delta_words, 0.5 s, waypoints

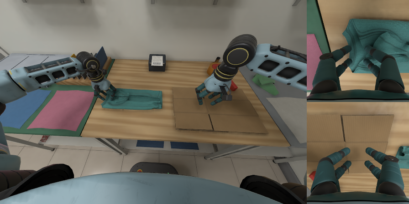R 237 370 277, 0 100 0, -100 0 5, 34, tips 19 -25 131, 19 25 131, -19 25 131, -19 -25 131. L -263 468 374, 0 100 0, 100 0 -4, 28, tips 19 22 131, 19 -22 131, -19 -22 131, -19 22 131. Base. Head 3 54. Camera 492, 0 82 58, 100 0 0

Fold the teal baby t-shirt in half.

R left 1 tipaway 1 open 1t500500500i500500500m500500500r500500500 L down 4 cw 1 open 1t500500500i500500500r500501500 B500500500
